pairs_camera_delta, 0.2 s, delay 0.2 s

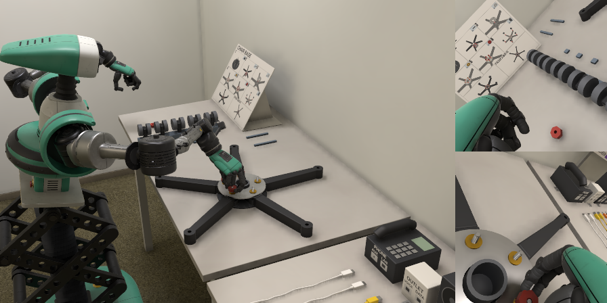R 17 116 1703, 4 87 49, 86 22 -47, 20, tips 13 29 124, 23 63 125, 6 65 125, -10 42 56, -22 42 51. L -424 -256 2188, 4 88 47, -99 9 -8, 21, tips 17 -22 107, 17 -72 108, 7 -44 75, -9 -40 66, -22 -39 60. Base. Camera 954, -3 -89 -46

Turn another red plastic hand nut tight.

R: position x=+1 y=+1 z=+0 rotation rx=+1.3 ry=+48.1 rz=+26.7 grip=-15 thumb thumb_x=+6 thumb_y=+25 thumb_z=-9 index index_x=-2 index_y=-10 index_z=-4 middle middle_x=+0 middle_y=-12 middle_z=-5 ring ring_x=+0 ring_y=+0 ring_z=+0 little little_x=+0 little_y=+0 little_z=+0 | L: position x=+0 y=+0 z=+0 rotation rx=-0.1 ry=+0.0 rz=+0.0 thumb thumb_x=-1 thumb_y=-1 thumb_z=+0 index index_x=+0 index_y=+1 index_z=+0 middle middle_x=-1 middle_y=+0 middle_z=+0 ring ring_x=+0 ring_y=+1 ring_z=+0 little little_x=+0 little_y=+0 little_z=-1 | base forward=+0 left=+0 turn_left=+0.0
